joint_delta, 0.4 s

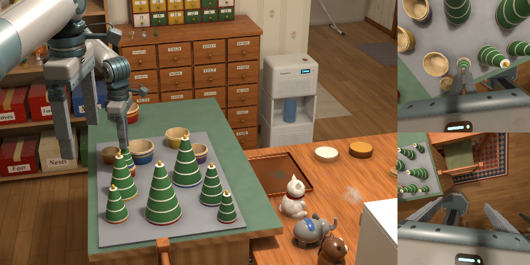R joints 118 31 -88 106 -62 99 -102, 511 -111 479, 0 0 -100, 0 -100 0, 128. L joints 86 85 -104 126 79 -76 42, 403 474 127, 0 0 -100, 0 -100 0, 8. Torso joints 833. Base. Camera 874 -953 947, -14 87 -47, 99 14 -3

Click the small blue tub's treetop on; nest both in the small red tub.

L486496493495487518502492 B500500500
